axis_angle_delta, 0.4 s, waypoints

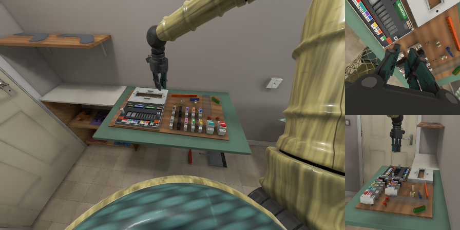R 712 -71 272, 0 0 -100, 38 -92 0, 22. Base. Head -12 46. Camera 129 -17 628, 68 -14 -72, -21 -98 0

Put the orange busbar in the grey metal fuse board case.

position: 8.5 -11.2 -8.6; rotation: -0.02 -0.01 1.00 24.8
base: 0.0 0.0 0.0
